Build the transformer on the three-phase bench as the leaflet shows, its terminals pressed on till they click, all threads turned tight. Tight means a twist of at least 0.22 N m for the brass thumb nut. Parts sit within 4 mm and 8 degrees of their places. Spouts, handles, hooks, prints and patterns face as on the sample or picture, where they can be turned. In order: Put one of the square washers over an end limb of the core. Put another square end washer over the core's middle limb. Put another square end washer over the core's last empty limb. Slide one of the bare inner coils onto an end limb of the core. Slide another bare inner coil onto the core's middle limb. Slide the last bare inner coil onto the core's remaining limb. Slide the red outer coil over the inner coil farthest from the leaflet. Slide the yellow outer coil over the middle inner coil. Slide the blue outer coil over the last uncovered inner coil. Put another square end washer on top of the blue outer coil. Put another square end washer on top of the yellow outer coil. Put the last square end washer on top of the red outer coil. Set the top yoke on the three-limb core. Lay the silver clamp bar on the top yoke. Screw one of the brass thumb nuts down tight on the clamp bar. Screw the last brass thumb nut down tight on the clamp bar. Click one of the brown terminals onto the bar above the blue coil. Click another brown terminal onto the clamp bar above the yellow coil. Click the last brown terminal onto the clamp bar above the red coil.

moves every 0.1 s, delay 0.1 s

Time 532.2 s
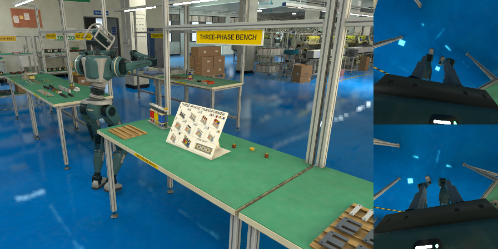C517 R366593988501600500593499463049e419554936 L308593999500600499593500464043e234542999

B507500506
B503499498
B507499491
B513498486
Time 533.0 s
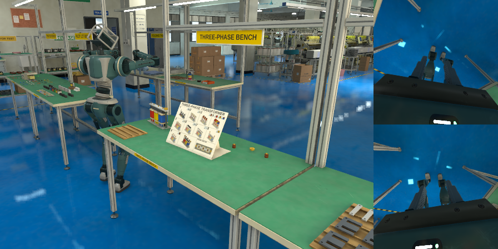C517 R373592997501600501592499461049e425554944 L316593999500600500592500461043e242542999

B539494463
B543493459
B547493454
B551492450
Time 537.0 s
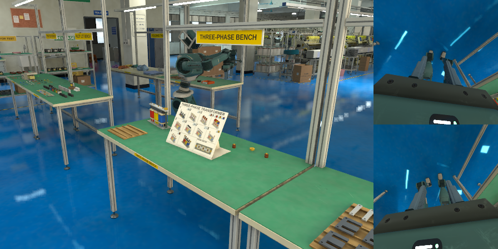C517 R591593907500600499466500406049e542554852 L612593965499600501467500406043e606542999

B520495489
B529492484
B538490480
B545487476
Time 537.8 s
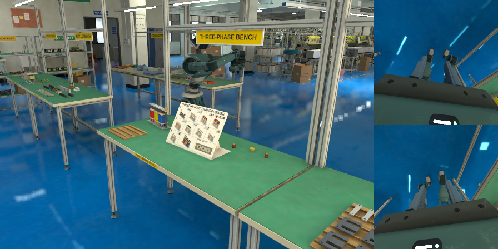C517 R607592880501600499456499410049e552554831 L633593936500600500457500410043e636542999

B568480462
B569480462
B569479462
B568479462
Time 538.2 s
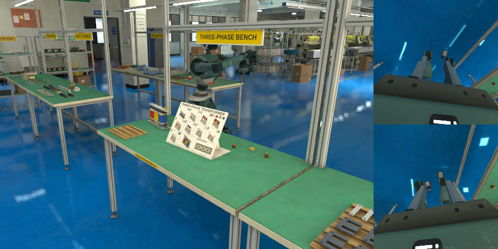C517 R620593851500600499447500415049e560554808 L652593904500600501447500415043e663542978

B565480464
B562482466
B557483469
B551485472
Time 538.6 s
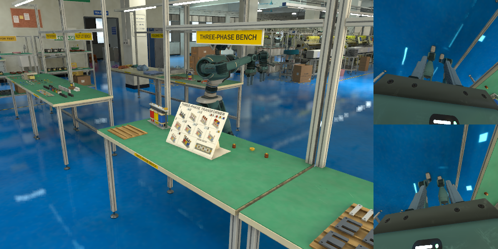C517 R629593822500600499438500421049e565554785 L667593870500600501438500421043e686542943

B544487475
B537490479
B529492484
B520495489
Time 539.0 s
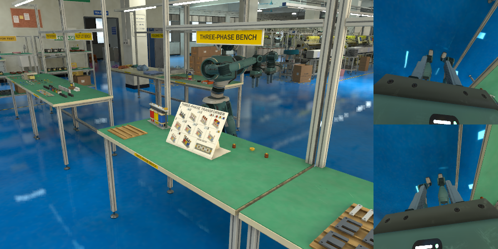C517 R634593800500600499432500426049e567554769 L675593846500600501433500426043e699542917

B510497494
hold
hold
hold
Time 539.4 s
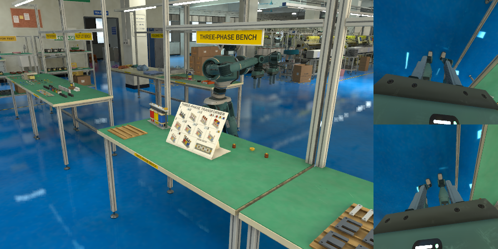C517 R635593794500600499431500428049e567554765 L677593839500600501431500428043e703542909

hold
hold
hold
hold
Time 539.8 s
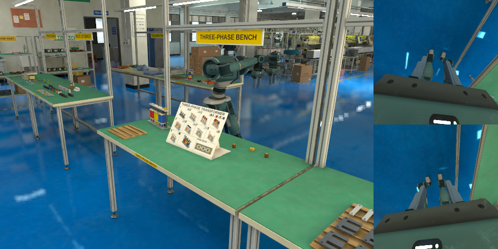C517 R635592795500600499431500428049e567554765 L677593840500600501431500428043e703542910

B503499498
B511498494
B522495488
B535492481
B545488474
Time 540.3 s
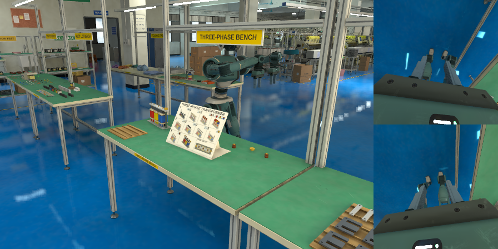C517 R635592791500600499430499429049e568554762 L678592835500600500430500429043e705542904

B554486469
B560485466
B564484464
B565483463
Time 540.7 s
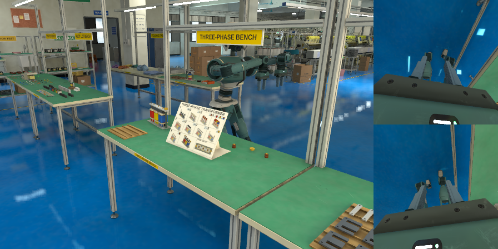C517 R638592767500600499424500435049e568554744 L685593808500600501424500435043e717542875

B563483464
B561484465
B555486469
B547489473
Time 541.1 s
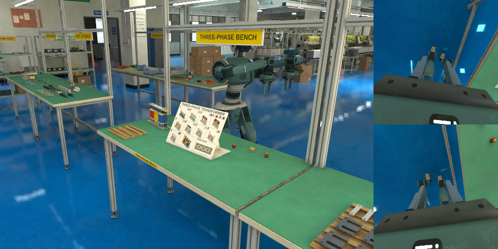C517 R639593738500600499418500443049e567554722 L689593773500600501418500443043e729542836

B537491479
B526494485
B514496492
hold
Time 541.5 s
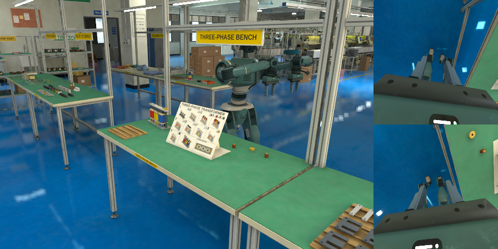C517 R638593719500600499414500449049e565554709 L691593751500600501414500449043e734542812

hold
hold
hold
hold
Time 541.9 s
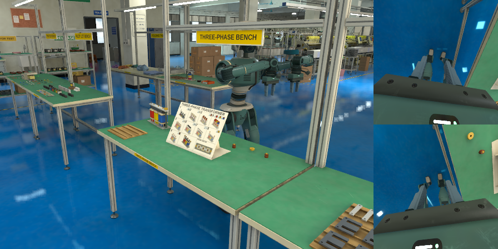C517 R637592719500600499414500449049e565554708 L690593751500600501414500449043e734542811

hold
hold
R496507495500502500500
R492516489500505500500
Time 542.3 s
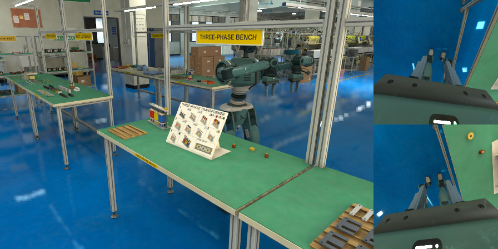C517 R637593719500600499414500449049e565554708 L690593750500600501414500449043e734542811

R486527481500509500500
R482535476500512500500
R479541472500513500500
R478543471500513500500
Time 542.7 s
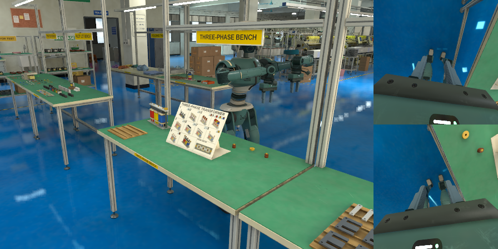C517 R631605710500600499408499462049e558559708 L691593750500600501414500449043e734542811

R478543470500514500500
R478542471500514500500
R479542471500514500500
R479542471500514499500
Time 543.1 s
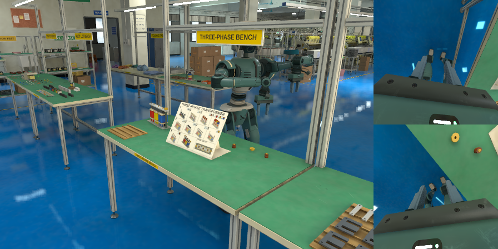C517 R622623698499600500402499481049e549567710 L691593750500600501414500449043e734542811

R478542471500514499500
R478542470499513500500
R478542470499513500500
R479542471500514500500
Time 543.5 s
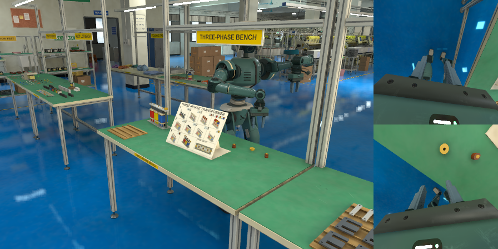C517 R612641686500600500400500500049e543573713 L690593750500600501414500449043e734542811

R479541471500514500500
R481539473499512500500
R484531478499510500500
R489521485499507500500
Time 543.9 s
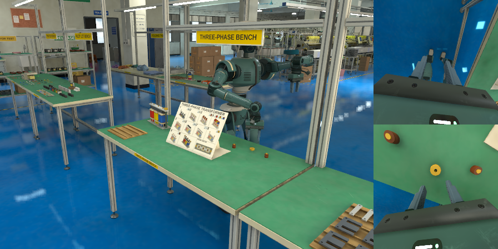C517 R604658675499600500402499519049e544579714 L691593750500600501414500449043e734542811

R495510493
hold
R500499500500500500500
R500499500
R500500499
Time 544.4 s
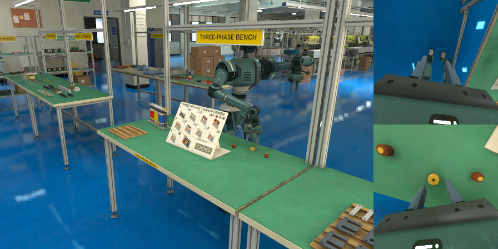C517 R602662672499600499403499523049e545581714 L691593750500600501414500449043e734542811

R501504497
R502509494
R502514494
R501517496
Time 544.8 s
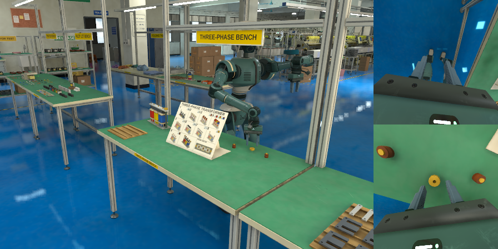C517 R602663671499600500403499523049e546582714 L690593750500600501414500449043e734542811

R500514498
R500509499
R500505500
R500502500e501497499
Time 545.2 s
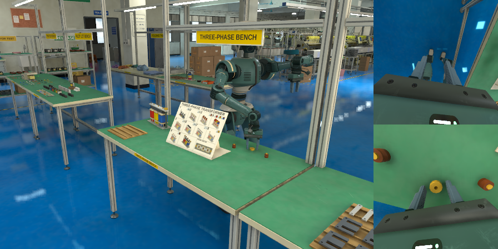C517 R602669669499600500403499523049e549585714 L690593750500600501414500449043e734542811

hold
R500499500500501500460
R500500500500500500460
R500500500500500500460
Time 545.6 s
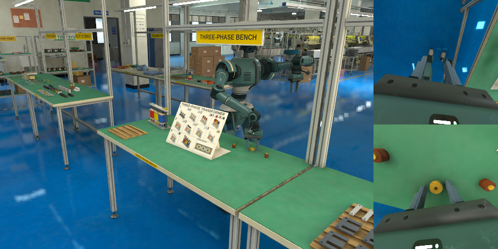C517 R602669670499600500403499523044e549584714 L691593750500600501414500449043e734542811

R500500500500500500465
R500500500
hold
R500499500
R499491499
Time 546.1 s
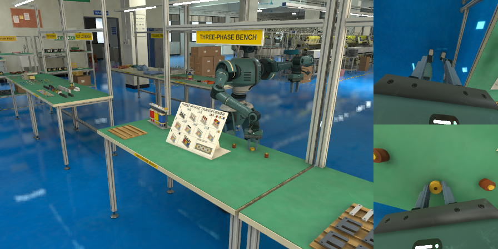C517 R602669670499600500403499523030e549584714 L691593750500600501414500449043e734542811

R497480497500501500500
R491466493500503500500
R485456489500506500500
R480451484501507500500
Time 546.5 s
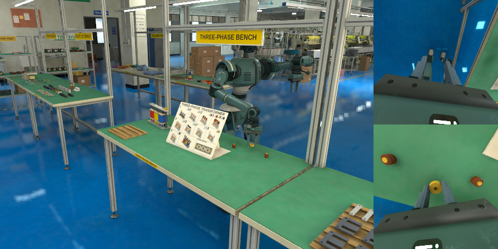C517 R600659667499600499404499526030e546581714 L691593750500600501414500449043e734542811

R477451482501508500500
R476451481500509500500
R476451481500509500500
R476451481500508500500
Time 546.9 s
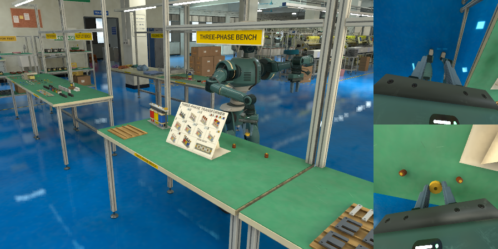C517 R590639660499600500407499538030e540573714 L691593750500600501414500449043e734542811

R475452480500508500500
R474453479500509500500
R472454478500510500500
R472457478500510501500
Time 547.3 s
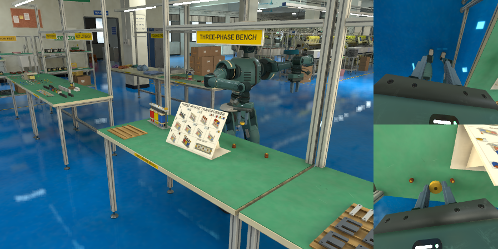C517 R579619651500600500413499550030e537565714 L691593750500600501414500449043e734542811

R473459478500510501500
R478468482500508500500
R485478488500505500500
R493489494
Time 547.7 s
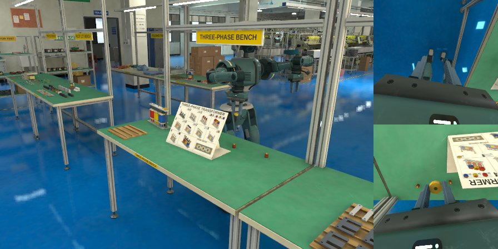C517 R569603643500600501420499560030e541559713 L691593750500600501414500449043e734542811

R498496498
hold
hold
hold
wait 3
